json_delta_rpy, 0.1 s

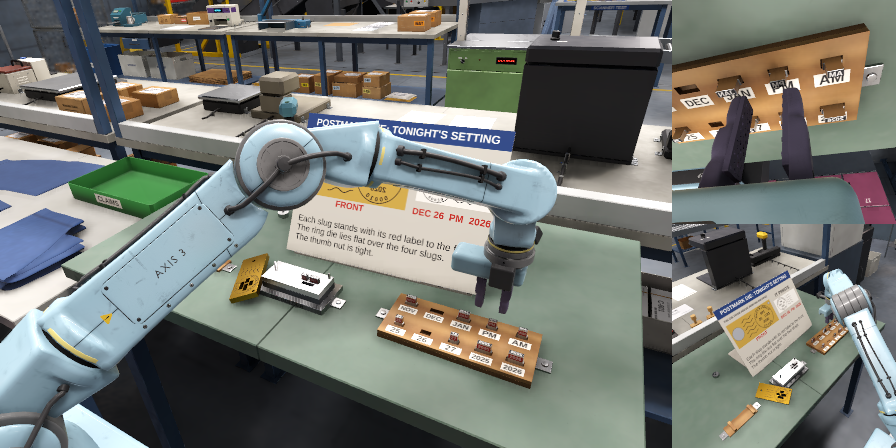R 575 -408 65, -1 0 -100, 0 -100 0, 25. Base. Camera -10 -473 542, 74 45 -51, 49 -87 -6

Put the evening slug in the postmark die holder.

{"arm": {"position": {"x": 0.3, "y": -0.6, "z": -2.1}}}
